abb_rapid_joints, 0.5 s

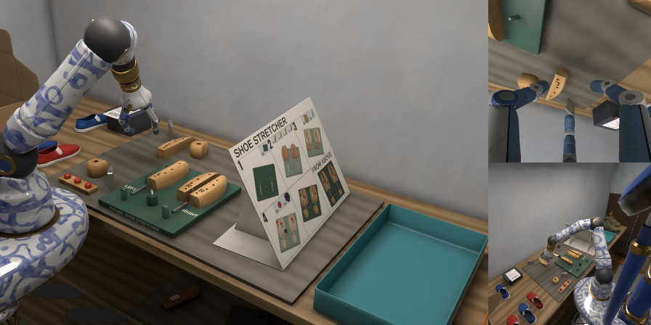R joints 50 41 78 115 -64 49 -24, 543 72 136, 36 5 -93, 10 99 10, 73, tips 0 -44 147, 39 22 146, -38 22 146. Torso joints 520. Base. Camera -500 -1003 754, 74 50 -45, 57 -82 3
MoveAbsJ [49.8,40.9,77.9,114.8,-63.8,48.7,-24.3], vmax, fine, tool0;
g_MoveTo 72.6;
Set_thumb [0.0,-44.4,146.7];
Set_index [38.7,22.2,146.4];
Set_middle [-38.1,21.9,146.1];
Set_torso [520.5];
Set_base [0.0,0.0,0.0];

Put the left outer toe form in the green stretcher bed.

MoveAbsJ [23.5,59.2,64.1,73.7,-60.6,75.2,-42.4], vmax, fine, tool0;
g_MoveTo 73.4;
Set_thumb [0.0,-44.7,146.7];
Set_index [39.1,22.3,146.4];
Set_middle [-38.5,22.0,146.1];
Set_base [0.1,0.0,0.0];
